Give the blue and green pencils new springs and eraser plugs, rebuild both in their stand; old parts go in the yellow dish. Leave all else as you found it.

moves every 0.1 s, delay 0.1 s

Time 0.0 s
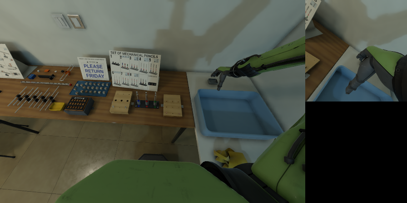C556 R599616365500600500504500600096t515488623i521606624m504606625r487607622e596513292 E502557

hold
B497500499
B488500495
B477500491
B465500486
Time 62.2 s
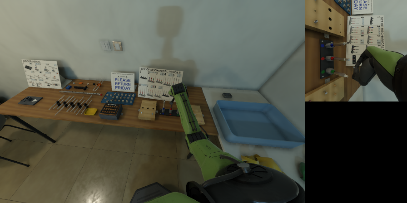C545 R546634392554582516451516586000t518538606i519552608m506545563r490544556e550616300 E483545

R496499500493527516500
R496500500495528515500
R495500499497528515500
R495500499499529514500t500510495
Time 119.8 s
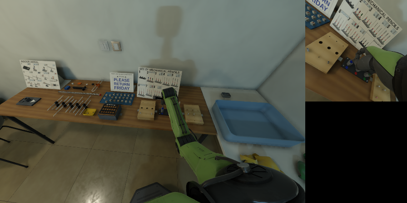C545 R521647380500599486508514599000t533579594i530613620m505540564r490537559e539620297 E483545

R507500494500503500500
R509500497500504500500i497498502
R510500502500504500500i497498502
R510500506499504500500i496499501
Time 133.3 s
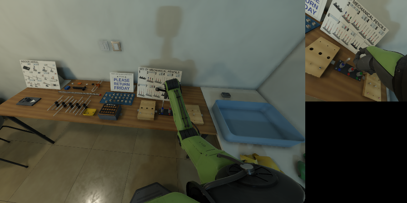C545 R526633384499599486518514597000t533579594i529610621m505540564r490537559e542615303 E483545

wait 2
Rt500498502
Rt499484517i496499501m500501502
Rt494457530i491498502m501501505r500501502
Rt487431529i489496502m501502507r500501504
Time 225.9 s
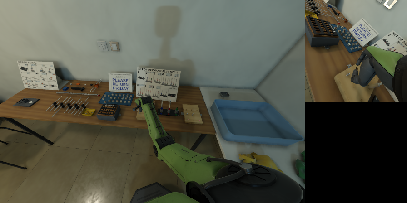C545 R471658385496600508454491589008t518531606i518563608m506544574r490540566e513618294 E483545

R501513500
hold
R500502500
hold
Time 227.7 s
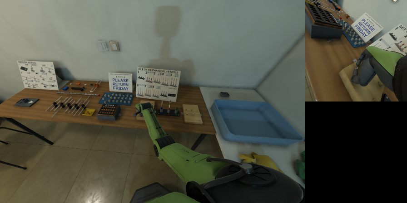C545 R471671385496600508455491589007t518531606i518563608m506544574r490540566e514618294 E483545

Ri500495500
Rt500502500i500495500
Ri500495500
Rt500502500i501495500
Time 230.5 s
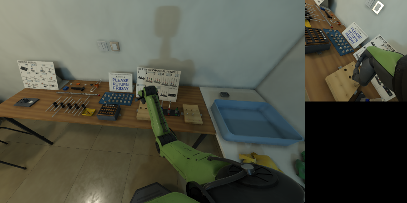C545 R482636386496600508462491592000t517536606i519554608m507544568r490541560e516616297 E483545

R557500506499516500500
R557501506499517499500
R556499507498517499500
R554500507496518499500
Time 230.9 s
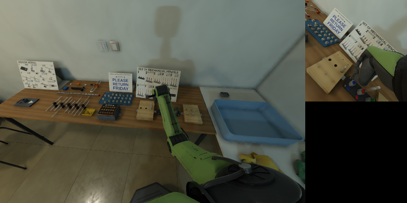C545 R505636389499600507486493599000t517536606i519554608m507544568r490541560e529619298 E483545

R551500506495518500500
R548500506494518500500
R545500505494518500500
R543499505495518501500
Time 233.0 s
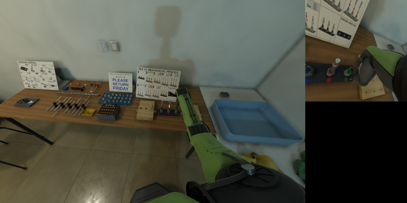C545 R553659394492599487552516584000t518536606i519554608m507544568r490542559e553611306 E483545

R498502501498490497500
R496503501498488496500
R496503500498489496500
R498503500499493497500
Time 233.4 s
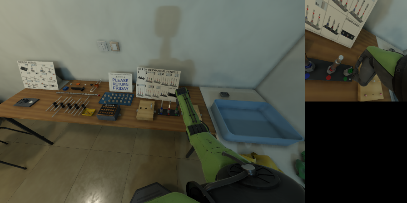C545 R552660394497599484543516589000t518536606i519554608m507544568r490542559e552611306 E483545

R500504500500497499500
R500504500
R500503500
R500502500
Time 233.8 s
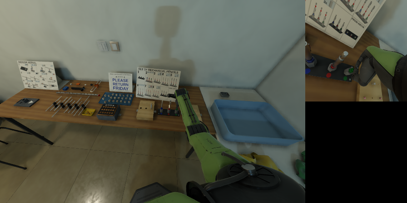C545 R552661394501599483537515592000t518536606i519554608m507544568r490542559e551611306 E483545

hold
R500501500
R500501501
R500501501
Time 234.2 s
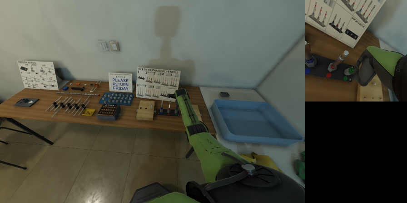C545 R552662394501599483537515592000t518536606i519554608m507544568r490542559e551611306 E483545

R500501501501499500500
R499500499505495498500
R499500498511490496500
R500501497514488495500
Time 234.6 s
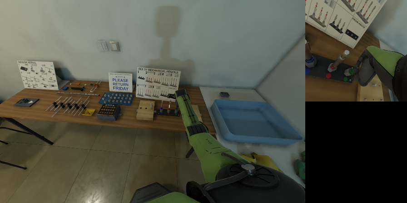C545 R552662394502599486535512593000t518536606i519554608m507544568r490542559e552612305 E483545

R499501497514490496500
R498501498510493498500
R498502499505496499500
R499502500502498499500
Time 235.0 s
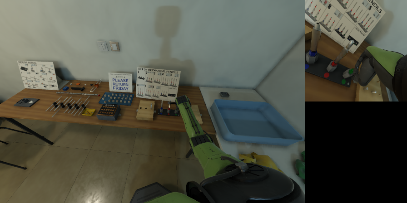C545 R552663394508600505521493598000t518536606i519554608m507544568r490542559e556619295 E483545

R500502500t500502500
R500502499t500501500i500499500
Rt500499500i500501500
Rt500498500i500502500
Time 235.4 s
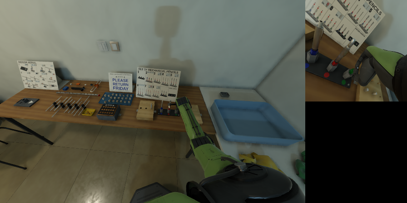C545 R552663394509599507519491598000t518535606i519554608m507544568r490542559e557620294 E483545

Rt500496501i499504500
Rt500495501i499505500
Rt500496500i499508500m500500502r500499503
Rt500498499m500499504r500499505
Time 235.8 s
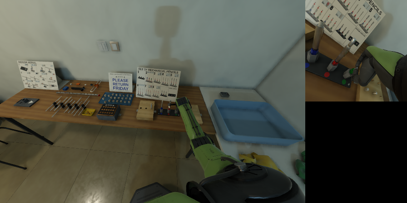C545 R552663394509599507519491598004t518532607i518558608m507544568r490542559e557620294 E483545

Rm500499505r500499505
Rm500500504r500499504
hold
Rm500500502
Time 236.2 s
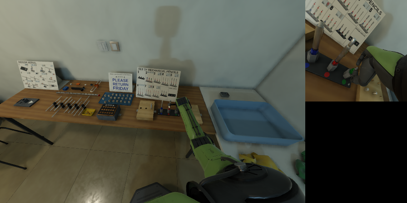C545 R552663394509599507519491598008t518530606i518564608m507543573r490540565e556620294 E483545

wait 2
R500497500t500501500i501498499
R500494500500501500500t500503499i501497498m500500497r500501498
R500491500t500501500i500498499m499500500r500501500
R500488500500501500500t500502499i500498499m500500498r500500498
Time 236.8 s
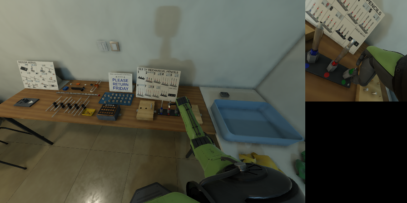C545 R552662394509599507519491598007t518531606i518563607m507543574r490540566e557620294 E483545

R500482500500502500500t499500501i499501501m500500502r500499501
R500476500500503500500
R500464500500504500500t500499501
R497456501500504501500
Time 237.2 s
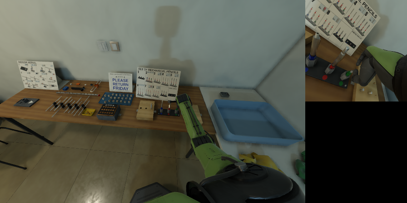C545 R552655394509599507522491597005t517532606i518562607m506543574r490540565e557619295 E483545

R484458502501500501500
R470468503500495502500
R457482505500491503500
R450494506500488503500
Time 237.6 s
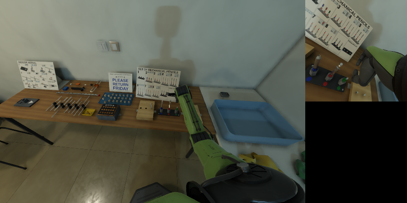C545 R546639395507599507522491597006t518531606i518563608m506543574r490540566e555616299 E483545

R446501506500487503500
R446500506501487503500
R445500506501486502500
R446501506500485501500
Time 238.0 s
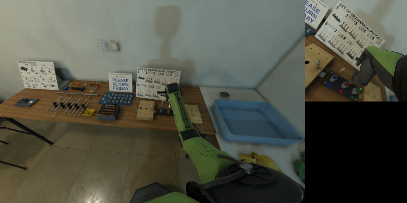C545 R524637397501600508505491600006t518531606i518563608m506543574r490540566e542616302 E483545

R450504505500486500500
R457509504500488500500
R471517503500492500500
R485522501
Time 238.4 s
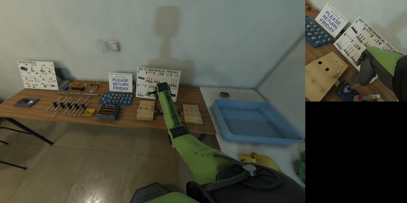C545 R504639400499600508485492598006t518531607i518563608m506543574r490540566e529613304 E483545

R495519500500499501500
R499513500
R500507500
hold
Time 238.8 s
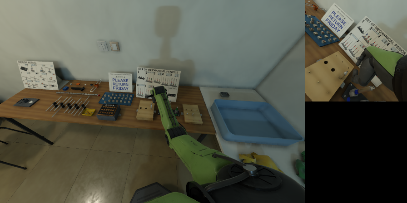C545 R500647400498600508481492598006t518531607i518563608m506543574r490540566e527613304 E483545

hold
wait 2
R497505499500499500500
R493510498500498500500
R492512497500498500500
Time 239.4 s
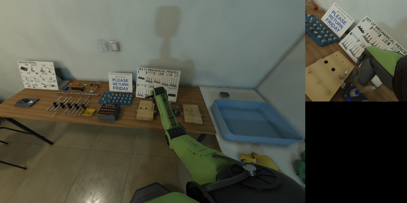C545 R499648400498600508481491598006t518531607i518563608m506543574r490540566e527614303 E483545

R493510498500498500500
R496507499
R498502500
hold
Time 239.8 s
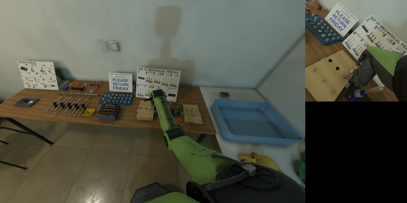C545 R497652399498600508479492597006t518531607i518563608m506543574r490540566e526614302 E483545

hold
R500506500
R500513500
R500515500
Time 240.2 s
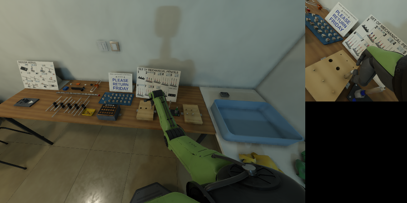C545 R497654399498600508479492597006t518531607i518563608m506543574r490540566e526614302 E483545

R500511500
R500506500
hold
hold
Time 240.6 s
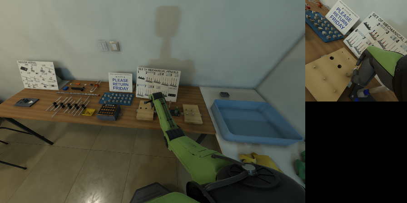C545 R497658399498600508479492597006t518531607i518563608m506543574r490540566e526615302 E483545

Rt500504500i501496500
Rt500505500i501495500
hold
Ri500495500
Ri500495500
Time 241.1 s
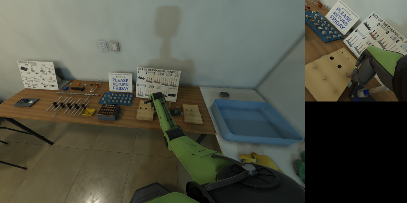C545 R497658399498600508479492597000t518536607i519559608m506543574r490540566e526615302 E483545

Ri500495500
Rt500497500
Rt500500499i500499499m500500499
Rt500501498m500500497r500501498
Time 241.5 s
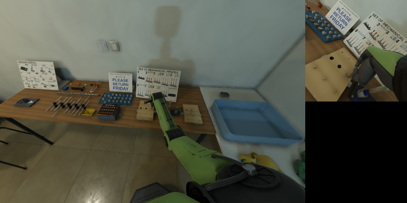C545 R497658399498600508479492597000t518535607i519554608m507543574r490540566e526615302 E483545

Rt500504499i500498499r500500497
Rt500503499m500500497
Rm500500497r500500497
Rr500501498
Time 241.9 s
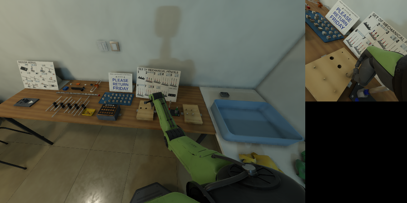C545 R497658399498600508479492597000t518536606i519554608m507543571r490540563e526615302 E483545

Rm500501498
Rr500501499
hold
R500498500
R500495500
R500492500
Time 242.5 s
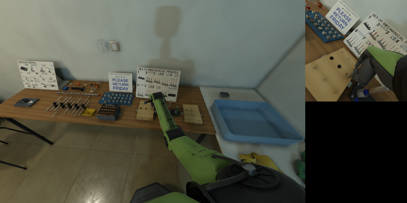C545 R497657399498600508479492597000t518536606i519554608m507544569r490541561e526615302 E483545

R500490500
R500488500t501503499i501497498m500500499
R500485500r500500499
R499483500
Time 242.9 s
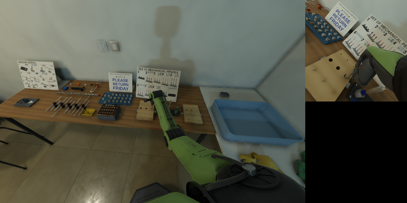C545 R497653399498600508479492597000t518536606i519554608m507544568r490541561e526614302 E483545

R499481500m500500499
R500478499t500503499
R500474500
R500464500m500500499r500500499
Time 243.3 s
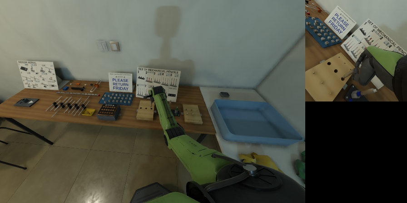C545 R497644399498600508479492597000t518536606i519554608m507544567r490541560e525613303 E483545

R500454500
R500448500r500501499
R503449500500501500500m500500499
R517458498499505500500i500496498
